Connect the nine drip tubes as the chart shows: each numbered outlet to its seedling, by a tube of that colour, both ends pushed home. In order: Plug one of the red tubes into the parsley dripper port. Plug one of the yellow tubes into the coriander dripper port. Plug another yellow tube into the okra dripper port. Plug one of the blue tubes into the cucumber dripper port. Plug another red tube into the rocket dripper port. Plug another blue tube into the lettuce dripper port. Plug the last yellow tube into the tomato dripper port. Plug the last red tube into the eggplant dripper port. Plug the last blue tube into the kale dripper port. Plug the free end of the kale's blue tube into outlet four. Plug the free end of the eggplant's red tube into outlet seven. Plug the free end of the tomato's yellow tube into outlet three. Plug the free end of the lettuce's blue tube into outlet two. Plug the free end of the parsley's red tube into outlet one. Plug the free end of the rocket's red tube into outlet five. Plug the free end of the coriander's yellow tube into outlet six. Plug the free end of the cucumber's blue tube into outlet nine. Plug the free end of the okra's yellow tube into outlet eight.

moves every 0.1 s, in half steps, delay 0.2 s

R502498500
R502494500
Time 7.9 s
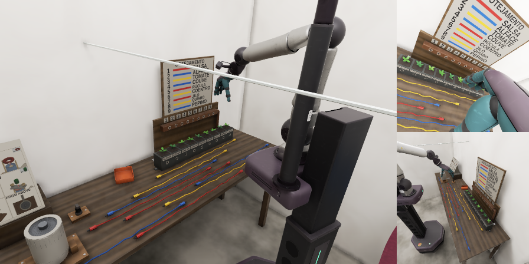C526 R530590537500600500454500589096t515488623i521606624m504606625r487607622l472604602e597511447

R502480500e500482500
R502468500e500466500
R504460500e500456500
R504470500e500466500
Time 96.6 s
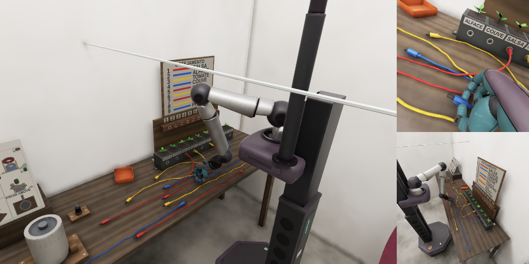C526 R503706519475595482442500582001t518535606i518558608m506544563r490542556l478541551e505576505

R450458541498566504500e511434469
R442464546498568504500e511446463
R438470548498568504500e506458451
R434474546498568504500
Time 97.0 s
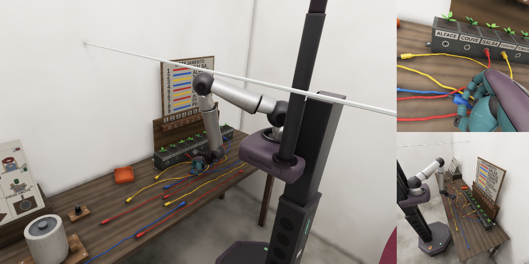C526 R495698526467594493477500597001t518535606i518558608m506545562r490543556l478542551e506565501

R432482542499568506500
R427490541501568506500
R425502537501568506500
R427514535501568506500
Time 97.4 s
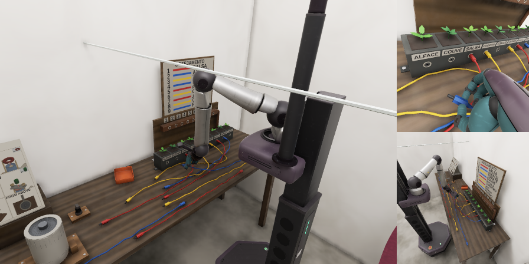C526 R483695535464593506517500598001t518535606i518558608m506545562r490543556l478542551e506561491

R433528532500568504500
R449536531500564502500
R462540528500556502500
R476538520500544502500
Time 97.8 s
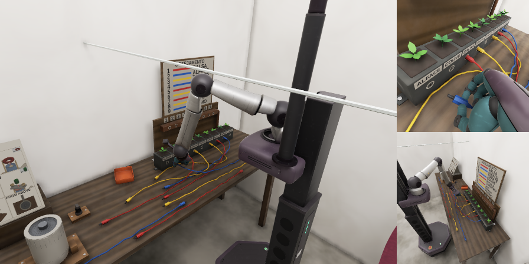C526 R470698542466592521554500584001t518535606i518558608m506545562r490543556l478542551e504570497

R485530515502532502500
R493518509502520502500
R498508504500510502500
hold
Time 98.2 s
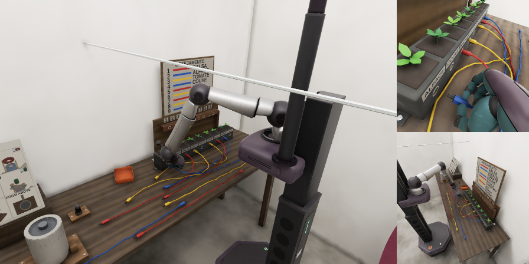C526 R466704545471591529571500570001t518535606i518558608m506545562r490543556l478542551e503580502

hold
hold
R498498504496500496500
R493496509491500491500
R489496515487500485500
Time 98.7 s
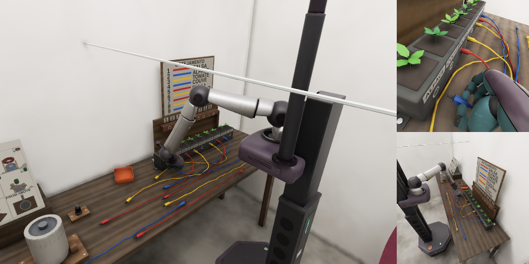C526 R466705545471591529572501569001t518535606i518558608m506545562r490543556l478542551e503581503

R486496519484500483500
R486498519487500487500
R486498517491500491500
R487498515
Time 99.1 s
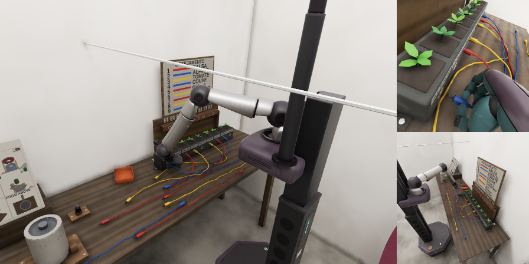C526 R464704548479595522572500569001t518535606i518558608m506545562r490543556l478542551e505583509

R489498511
hold
R499498506
hold
